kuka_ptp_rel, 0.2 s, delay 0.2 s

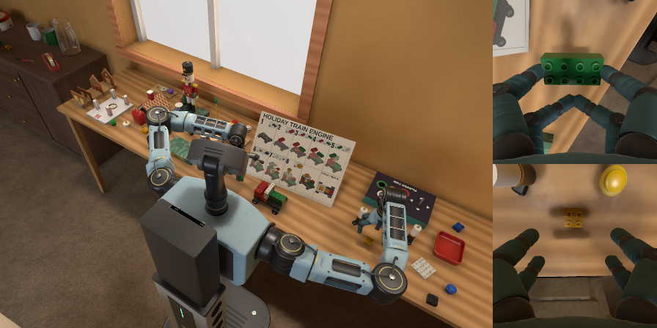R joints 79 80 -75 99 -92 94 -71, 444 -434 81, 0 0 -100, -1 -100 0, 78, tips 19 -47 131, 19 47 131, -19 47 131, -19 -47 131. L joints 108 50 -105 120 -81 84 -92, 402 162 92, 0 2 -100, -94 -33 -1, 56, tips 18 33 130, 19 -39 131, -19 -6 124, -19 4 124. Torso joints 562. Base. Camera -400 -377 1163, 59 36 -73, 55 -84 3

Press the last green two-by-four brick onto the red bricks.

R: PTP_REL {A1 0.02, A2 0.01, A3 0.01, A4 0.07, A5 0.00, A6 0.02, A7 0.06}
R: GRIP(77.8)
L: PTP_REL {A1 -0.28, A2 -5.58, A3 2.01, A4 -3.68, A5 1.28, A6 1.02, A7 -3.35}
L: GRIP(41.6)
